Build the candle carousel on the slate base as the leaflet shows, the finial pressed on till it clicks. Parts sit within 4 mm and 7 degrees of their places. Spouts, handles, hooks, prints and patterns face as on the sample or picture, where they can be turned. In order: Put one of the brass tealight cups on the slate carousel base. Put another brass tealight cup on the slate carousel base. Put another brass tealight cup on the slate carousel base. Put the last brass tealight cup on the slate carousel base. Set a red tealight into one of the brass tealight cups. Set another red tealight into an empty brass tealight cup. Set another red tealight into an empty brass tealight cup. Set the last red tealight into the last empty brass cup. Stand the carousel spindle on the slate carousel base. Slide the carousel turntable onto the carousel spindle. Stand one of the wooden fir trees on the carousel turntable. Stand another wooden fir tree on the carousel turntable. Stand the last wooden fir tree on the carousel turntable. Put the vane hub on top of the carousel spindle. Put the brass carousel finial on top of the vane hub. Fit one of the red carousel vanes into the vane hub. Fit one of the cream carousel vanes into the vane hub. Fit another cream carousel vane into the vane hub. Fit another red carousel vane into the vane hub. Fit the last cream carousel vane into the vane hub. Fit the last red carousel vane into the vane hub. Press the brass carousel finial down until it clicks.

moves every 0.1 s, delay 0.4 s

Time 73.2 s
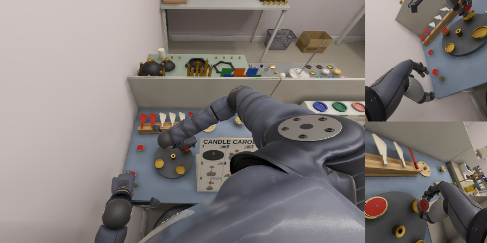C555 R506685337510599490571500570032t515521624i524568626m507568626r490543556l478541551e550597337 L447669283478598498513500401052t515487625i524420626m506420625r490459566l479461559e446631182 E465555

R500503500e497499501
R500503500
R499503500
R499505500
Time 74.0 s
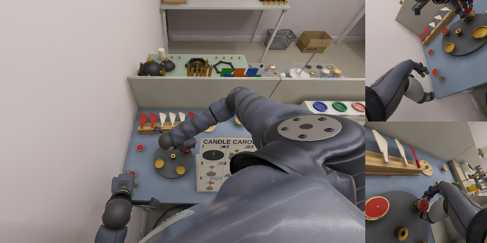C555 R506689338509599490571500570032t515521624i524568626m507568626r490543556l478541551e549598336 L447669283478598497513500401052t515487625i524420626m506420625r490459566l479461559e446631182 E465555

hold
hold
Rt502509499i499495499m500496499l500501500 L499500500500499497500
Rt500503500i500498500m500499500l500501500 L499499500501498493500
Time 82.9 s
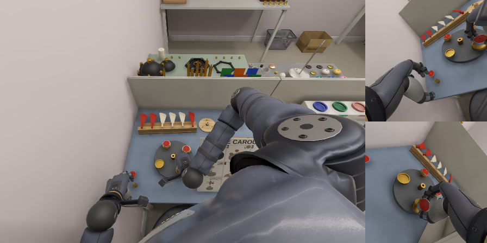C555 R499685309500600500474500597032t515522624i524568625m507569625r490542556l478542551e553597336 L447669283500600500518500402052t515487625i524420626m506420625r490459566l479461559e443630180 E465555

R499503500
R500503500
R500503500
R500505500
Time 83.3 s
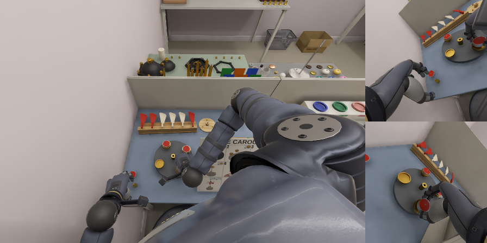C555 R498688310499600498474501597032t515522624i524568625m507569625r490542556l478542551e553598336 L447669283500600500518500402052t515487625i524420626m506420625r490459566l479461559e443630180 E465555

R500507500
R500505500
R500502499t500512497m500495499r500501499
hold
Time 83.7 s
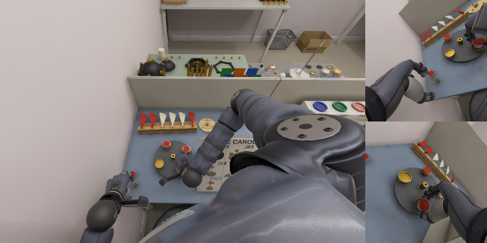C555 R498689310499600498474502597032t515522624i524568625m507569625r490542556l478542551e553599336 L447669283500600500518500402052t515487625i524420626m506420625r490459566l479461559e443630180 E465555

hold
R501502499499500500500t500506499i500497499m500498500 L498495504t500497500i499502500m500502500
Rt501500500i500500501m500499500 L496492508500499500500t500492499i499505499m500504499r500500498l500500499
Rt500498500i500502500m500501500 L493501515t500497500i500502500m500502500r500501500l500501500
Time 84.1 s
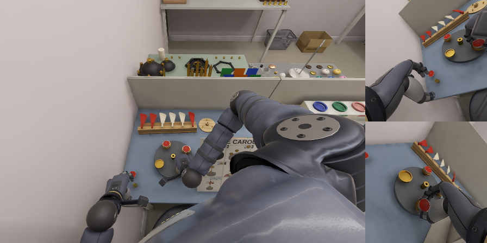C555 R498690310499600499474501597031t515522624i524568625m507568625r490542556l478542551e552600335 L447669283500600500518500402052t515487625i524420626m506420625r490459566l479461559e443630180 E465555

R500501500t500497500i500503500m500503500 L490515521500498500500t500502500i500499500m500499500l500500501
R500494500t500497500i500504499m500505500 L487527528500497500500l500500501
R500485501t500496500i500507500m500507501r500498502l500499501e501491505 L486535532500496499500t500502500e491503528
R498477504t500499500r500499504l501497503e502486508 L486539532500496500500e485501530
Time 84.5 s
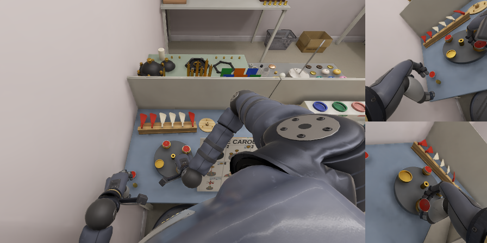C555 R498690310499600499474501597033t515520624i524568626m507569625r490543556l478542551e553599335 L446667285500600500519500402044t515482624i523423625m506423625r490459565l479461559e443631184 E465555

R495474509r500497505l501498505e503484510 L486538529501496500500e484500529
R489473520r500499506e503480512 L490533520501497500500e486499522
R485475529l500500502e502477513 L494525512e492499514
R486477534r500501503l500500503e505475512 L497514505
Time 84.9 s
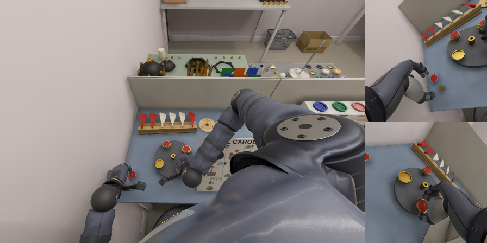C555 R498688310499600498474502597041t515517624i524573625m507574625r490542556l478541551e553598336 L441677296500600499523499403049t515485624i523421626m506421625r490460566l479461560e441633192 E465555

R492478535r500500502e510475510
R503479534r500500502e519474508
R514480532l500500502e527473505
R522482529
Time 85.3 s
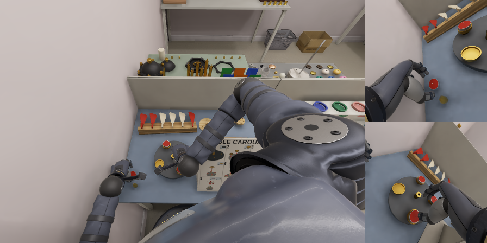C555 R494677318499600498474502597044t515517624i524576626m506576625r490540563l479539556e554590341 L437692305500600500527500404049t515485624i523421626m506421625r490460566l479461560e436632202 E465555

R525486525
R521495519
R513503512
R505505505
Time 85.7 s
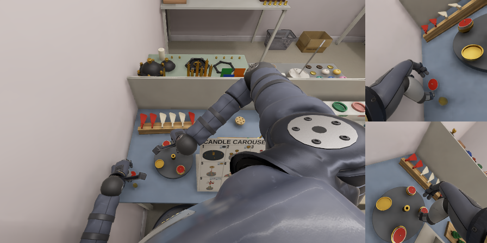C555 R495668333499600498474502597044t515517624i524576626m506576625r490540565l478539559e562578344 L437693305500600500527500404049t515485624i523421626m506421625r490460566l479461560e436632202 E465555

hold
R500500500
hold
hold
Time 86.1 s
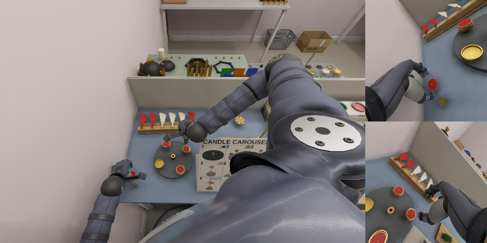C555 R503665341499600498474502597044t515517624i524576626m506576625r490540566l478539560e573572343 L437693305500600500527500404049t515485624i523421626m506421625r490460566l479461560e436633202 E465555

hold
hold
hold
L500508500
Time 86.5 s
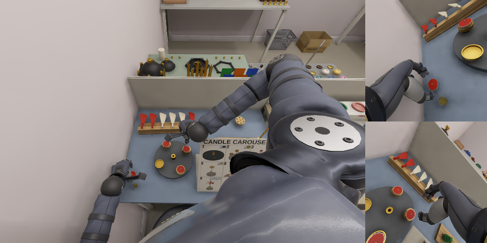C555 R503665341499600498474502597044t515517624i524576626m506576625r490540566l478539560e573573342 L437693305500600500527500404049t515485624i523421626m506421625r490460566l479461560e436632202 E465555

L500516501
L500518501
L500516501
L500510500
hold
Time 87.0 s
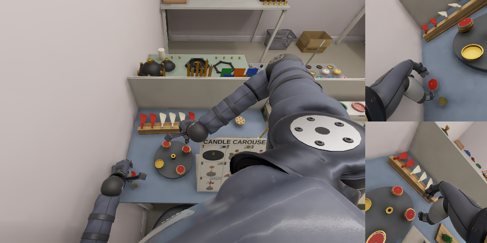C555 R503665341499600498474502597044t515517624i524576626m506576625r490540566l478539560e573573343 L437695305500600500527500404049t515485624i523421626m506421625r490460566l479461560e436633203 E465555

hold
Lt500495500i500504500m500504500
Li500505500m500505500
Lt500495500i500505500m500505500
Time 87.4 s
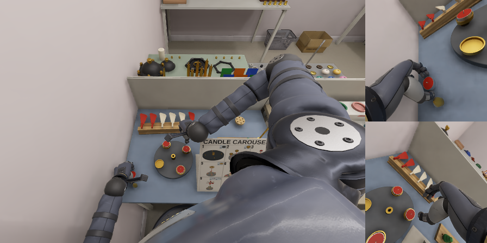C555 R503665341499600498474502597044t515517624i524576626m506576625r490540566l478539560e573573342 L437700305500600500527500404049t515485624i523421626m506421625r490460566l479461560e437633204 E465555

Lt500496500i500505500m500505500
Lt500496500i500506500m500505500
Lt500496500i500506500m500505500
Lt500501500i500501500m500505500
Lt500497499i500502499m500501499
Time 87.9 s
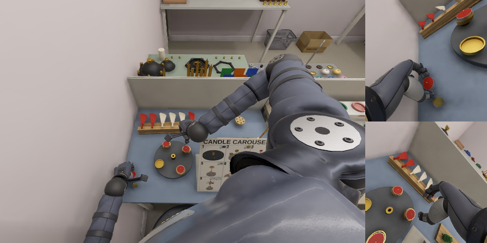C555 R503665341499600498474502597044t515517624i524576626m506576625r490540566l478539560e573573342 L437700305500600500527500404040t515481624i523426626m506426625r490460566l479461560e437633204 E465555

Lt500492498i500504499m500501499r500499499l500500499
Lt501487498i500505499m500503499r500500497l500500497
L501499500t501488498i499506499m500505499l501500497
L502492500i499507499r500500497
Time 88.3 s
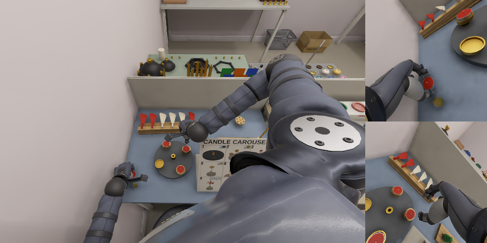C555 R503665341499600498474502597044t515517624i524576626m506576625r490540566l478539560e573573342 L437700305500600500527500404034t515480625i524430626m506431626r490460566l479461560e437633204 E465555

L505485501r500500497l501499498
L512480504500502500500t501489498l500500498
L521479508500506500500i499507498m500505498r500500497l500500498
L531479512500508500500l500500498
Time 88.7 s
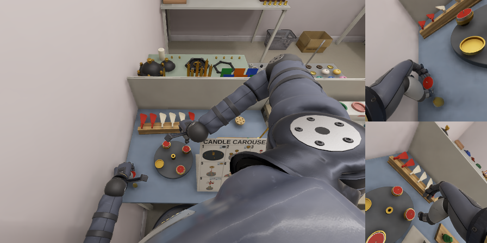C555 R503665341499600498474502597044t515517624i524576626m506576625r490540566l478539560e573573342 L437700305500600500527500404032t515477624i524430626m506430625r491460563l479461557e437633204 E465555

L538480513500510500500r499499497l500499498
L543483514500510500500
L543486514500510500500
L539489514500509500500r500499499l500499498
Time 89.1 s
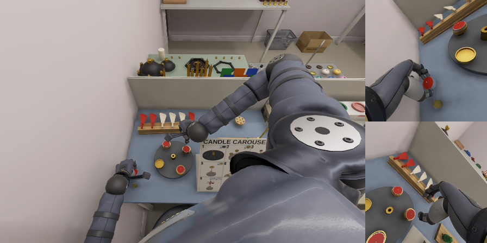C555 R503665341499600498474502597044t515517624i524576626m506576625r490540566l478539560e573573343 L442693307500600500523500403031t515477624i524431626m506431625r491460560l479461555e438633204 E465555

L534492512500508500500
L525499508500505499500e506499513
L516504505500503499500r500499499
L507504502
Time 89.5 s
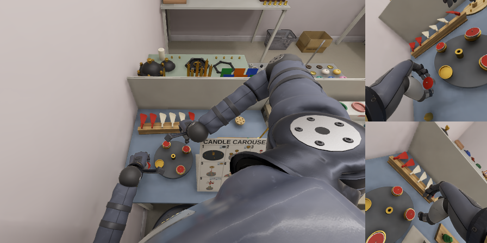C555 R503665341499600498474502597044t515517624i524576626m506576625r490540566l478539560e573573342 L461685314500600500507500400031t515477624i524431625m506431625r490459558l478459553e444633212 E465555

L502501500500501500500
L500500500
hold
hold
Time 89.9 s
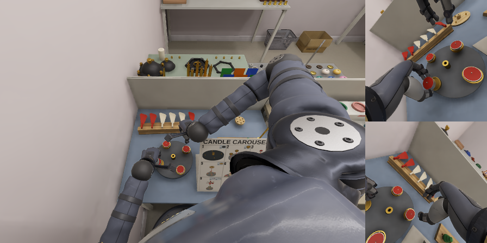C555 R503665341499600498474502597044t515517624i524576626m506576625r490540566l478539560e573573342 L470684317500600500500500400031t515477624i524431625m506431625r490458557l478459551e446633216 E465555

hold
hold
hold
hold
hold
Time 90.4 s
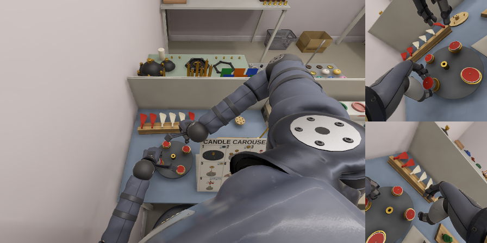C555 R503665341499600498474502597044t515517624i524576626m506576625r490540566l478539560e573573342 L471685317500600500499500400031t515477624i524431625m506431625r490458556l478459551e446633216 E465555

hold
L500504500499500499500
L500507500
L500507500499500499500
L500506500
L500504501
L500503500t502488498r500499500
L500503500
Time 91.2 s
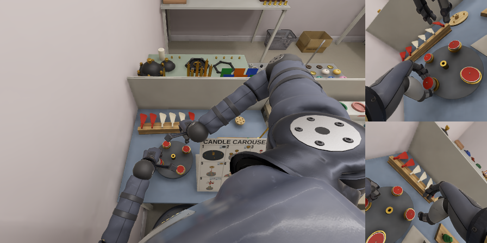C555 R503665341499600498474502597044t515517624i524576626m506576625r490540566l478539560e573573342 L471687317501600499499499400031t515477624i524431625m506431625r490458556l478459551e446633217 E465555

L500504499
L500505500
L500507500
L500505500
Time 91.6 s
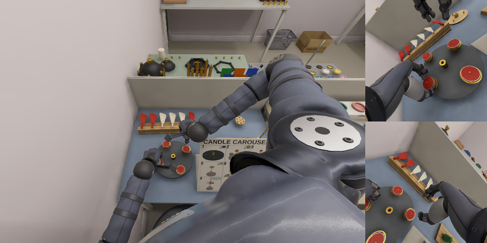C555 R503665341499600498474502597044t515517624i524576626m506576625r490540566l478539560e573573342 L471689317502600499499499400031t516477624i524431625m506431625r490457556l478459551e446633217 E465555

hold
hold
Lt501494499i500503500m500502500
Lt499500500i500501500m500501500
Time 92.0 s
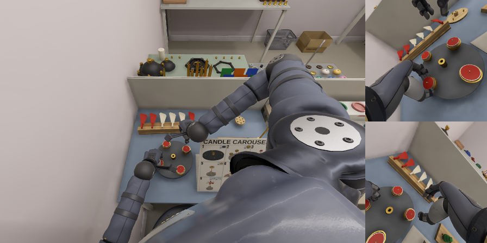C555 R503665341499600498474502597044t515517624i524576626m506576625r490540566l478539560e573573342 L471691318502600499499499400031t516478625i524431625m506432624r490457556l478459551e447633217 E465555

Lt500501500i500499500m500498500
Lt500502500i500497500m500497500
Lt500503500i500496500m500495501
Lt500504500i500495500m500494501r500501502l500501501
Lt500503500i500496500m500493501r500502504l501503503
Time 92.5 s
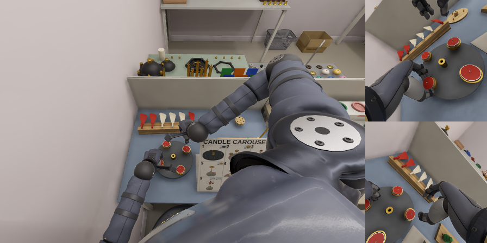C555 R503665341499600498474502597044t515517624i524576626m506576625r490540566l478539560e573573343 L471691318502600499499499400033t516479625i524431626m506432624r490457556l478459551e447633217 E465555

Lt500501500m500493502r500501503l501502505
Lm500497501r500501506
Lm500501500l500500502
L500495500t499500500r500501505l500500502
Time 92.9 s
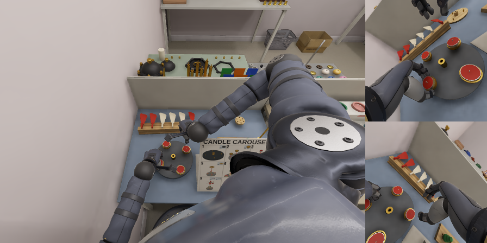C555 R503665341499600498474502597044t515517624i524576626m506576625r490540566l478539560e573573343 L471691317502600499499499400040t516482625i524426626m506428624r490458557l478459551e447633217 E465555

L500487500r500500502
L498482499500499500500r500500502l500500502
L495480496500498500500
L487481490500496500500l500500502
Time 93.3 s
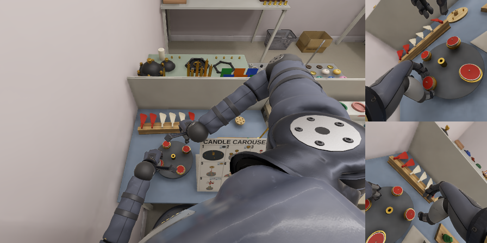C555 R503665341499600498474502597044t515517624i524576626m506576625r490540566l478539560e573573342 L471691317502600499499499400045t516483625i524424626m506423626r490459563l479461556e447633217 E465555

L477485483500493500500
L469491478501491501500
L466497476501490501500e479499474
L471503479500492501500e475497480
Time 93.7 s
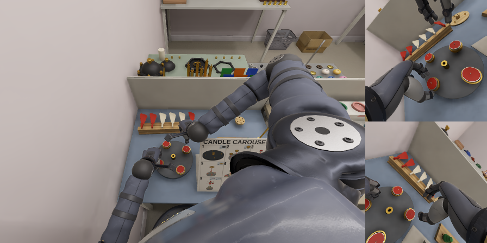C555 R503665341499600498474502597044t515517624i524576626m506576625r490540566l478539560e573573342 L470684317502600499501499400044t515483625i524424626m506424625r490460566l478461558e446633216 E465555

L480509486500494501500e485498487
L490510493
hold
hold
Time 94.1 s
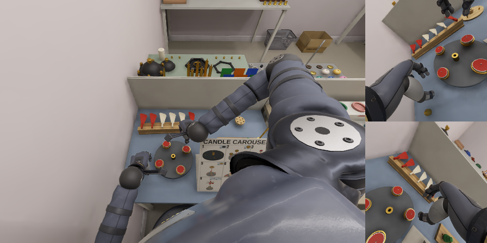C555 R503665342499600498474502597044t515517624i524576626m506576625r490540566l478539560e573573343 L457680307501600500515500401044t515483625i524424626m506424625r490460566l478461559e438633204 E465555

L500500500
hold
Rt500499500i499501500m500499500
Rt500493501i498509501m499491497
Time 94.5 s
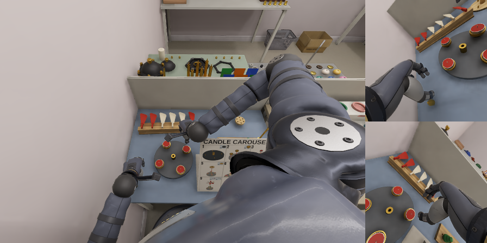C555 R503665341499600498474502597044t515517624i524576626m506576625r490540566l478539560e573573342 L453683304500600500518500402044t515483625i524424626m506424625r490460566l478461559e437633202 E465555

Rt500483501i495519501m498475480
Rt500476500i494524499m499470460
Rt501479498i494518497m501480461
Rm501493476
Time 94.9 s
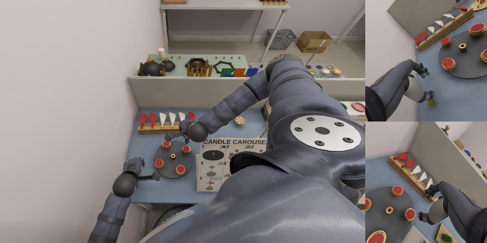C555 R503665341499600498474502597044t515517624i524577626m506576625r490540566l478539560e573573342 L453683304500600500518500402044t515483625i524424626m506424625r490460566l478461559e437633202 E465555

Rt500495499m501499489
hold
Rm500501496
R500494500500499500500t500509501i500492501 L501496498
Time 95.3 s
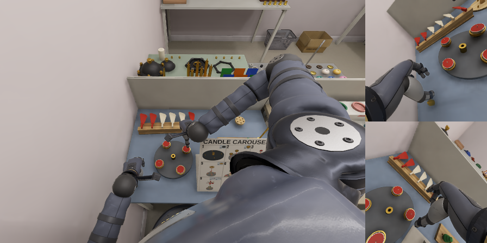C555 R503665341499600498474502597066t515493624i517602625m505544587r490540566l478539560e573573342 L453683304500600500518500402044t515483625i524424626m506424625r490460566l478461559e437633202 E465555

R500484500500497501500t500514501i500489501m500500499 L503489495
R500473502499492502500t500514501i500487501e517480497 L508486488
R501466504499487503500i500487500e527474493 L515489478
R502463507498483504500i500487500e534472487 L522496470
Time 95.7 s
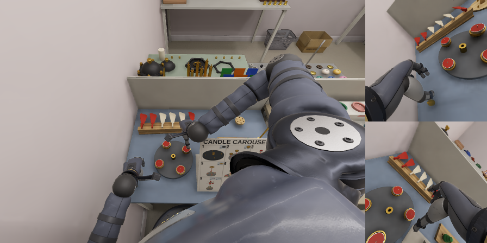C555 R503665341499600498474502597072t515488623i516605624m506543575r490540566l478539560e573573342 L453683304500600500518500402044t515483625i524424626m506424625r490460566l478461559e437633202 E465555

R503462510498481504500t500503498i500488500e537473482 L526503465
R503463515497481504500t500509499i500488500e535475480 L523509469
R503467522497481504500t500511500i500488500 L515513478
R502474528497481504500t500512500i500490500 L507512489
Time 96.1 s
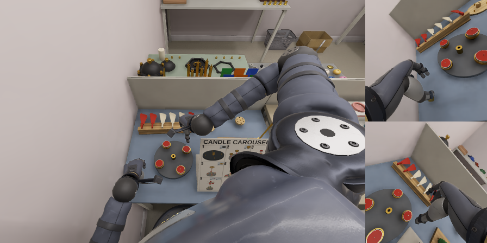C555 R503653343496600496460502592046t515504625i516586625m506544574r490540566l478539560e585562339 L457678297500600500518500402044t515483625i524424626m506424625r490460566l478461559e440633194 E465555

R502481533497481504500t500511500i500495500 L502506497
R504488535497482503500t500510500i500497500
R505493534497484503500t500499500e498497501
R506497532497485502500t500499500e495502504 Le500500501
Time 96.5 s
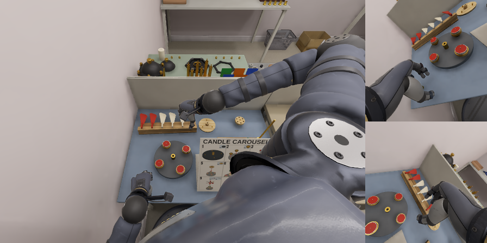C555 R504640349493599492439502579031t515512624i516573625m506543574r490540566l478539560e595555333 L465681287500600500518500402044t515483625i524424626m506424625r490460566l478461559e443632187 E465555

R511500528497485502500t500504500i499499500e495505503
R516500524497485502500t500505500e497507501 L500500500
R523500520497484502500t500505500
R531500514496482502500t500503499i500496499
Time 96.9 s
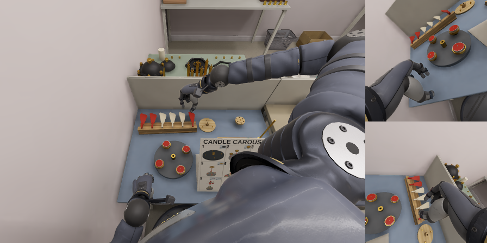C555 R506634363491598485421502561018t515522624i516567626m506543574r490540566l478539560e598551331 L466683286500600500518500402044t515483625i524424626m506424625r490460566l478461559e443632185 E465555

R537500508495481502500t500502500i500500499
R539500503495480502500i500501500
R539499499496480502500
R538499495496480501500
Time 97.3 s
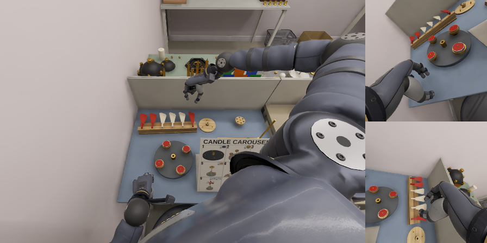C555 R513634374492597479409502542015t515526624i515566626m506543574r490540566l478539560e597554332 L466683286500600500518500402044t515483625i524424626m506424625r490460566l478461559e444632185 E465555

R538500493495481500500
R538501491495481500500
R538500490495480500500
R538500489495480499500
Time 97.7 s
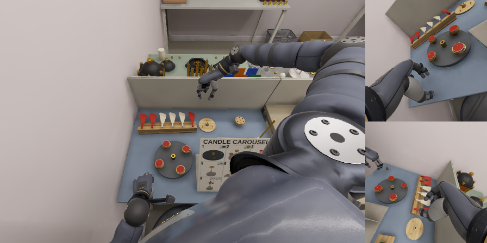C555 R529634375497596471401501515013t515527624i515566625m506544574r490540566l478539560e597556331 L466683286500600500518500402044t515483625i524424626m506424625r490460566l478461559e443632185 E465555

R537501488495481498500
R536501487495481498500
R536500486495481498500e498498502
R537500486495481497500
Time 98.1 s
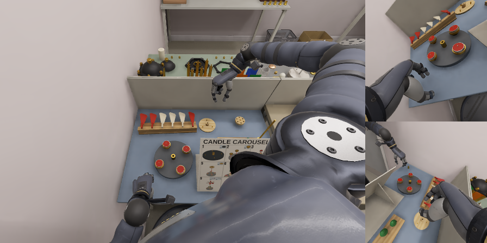C555 R548633371506593464401500483013t515527624i515566625m506544574r490540566l478539560e597557331 L466683286500600500518500402044t515483625i524424626m506424625r490460566l478461559e443632185 E465555

R537501487496481497500
R536502487496481497500
R536504487496481497500
R536508486496481496500
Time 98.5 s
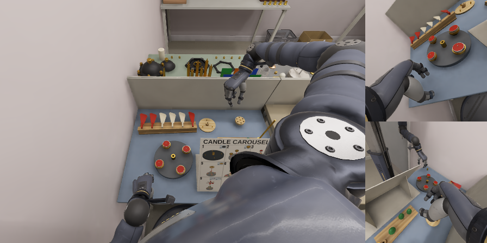C555 R564634365519590461410500457013t515527624i515566625m506544574r490540566l478539560e596557331 L466683286500600500518500402044t515483625i524424626m506424625r490460566l478461559e443632185 E465555

R534513487496481496500
R531519488497480496500
R526525489497480496500
R522530491497481496500
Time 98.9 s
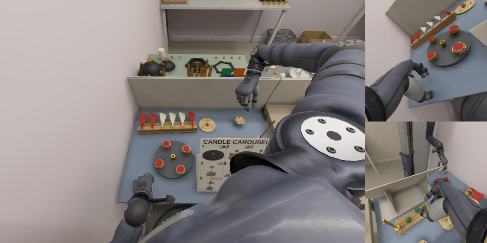C555 R579635360531588463423500436013t515527624i515566625m506544574r490540566l478539560e597557331 L466683286500600500518500402044t515483625i524424626m506424625r490460566l478461559e443632185 E465555

R517534493498482496500e486510510
R511536494498482496500
R505534496499483496500
R502530498499487497500
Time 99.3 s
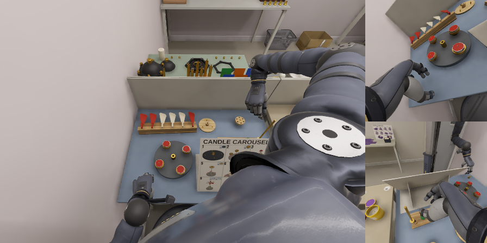C555 R593642355546584470445500416013t515527624i515566625m506544574r490540566l478539560e596559331 L466683286500600500518500402044t515483625i524424626m506424625r490460566l478461559e443632186 E465555

R501521499500492498500
R500510499
hold
hold
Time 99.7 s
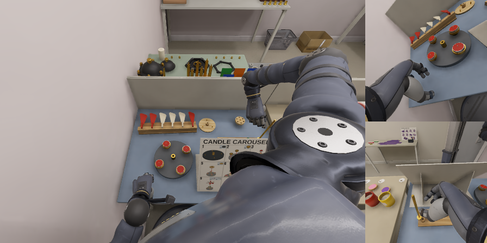C555 R599658353558579482471500404013t515527624i515566625m506544574r490540566l478539560e588567336 L466683286500600500518500402044t515483625i524424626m506424625r490460566l478461559e444632185 E465555

hold
hold
hold
hold
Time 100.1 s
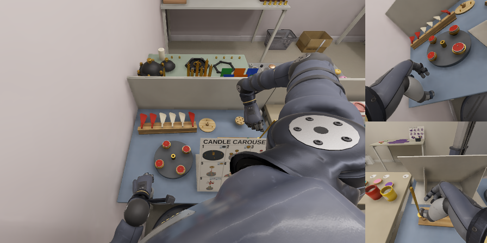C555 R599663353560578485476500403013t515527624i515566625m506544574r490540566l478539560e587568337 L466683286500600500518500402044t515483625i524424626m506424625r490460566l478461559e443632185 E465555

hold
R504506498
R508512497
R510515497
R509514497
R509513497
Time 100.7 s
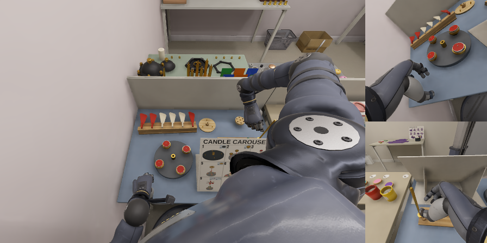C555 R600663353560579485475500403013t515527624i515566625m506544574r490540566l478539560e586569337 L466683286500600500518500402044t515483625i524424626m506424625r490460566l478461559e443632186 E465555

R509511498
R505507498
hold
R500500500
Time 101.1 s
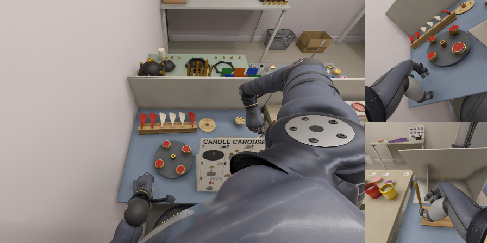C555 R603669352560579485475500403013t515527624i515566625m506544574r490540566l478539560e585572337 L466683286500600500518500402044t515483625i524424626m506424625r490460566l478461559e443632185 E465555

hold
Rt499504500i500496500
Rt499505500i500495500
Rt500505500i500495500
Rt500504500i500495500
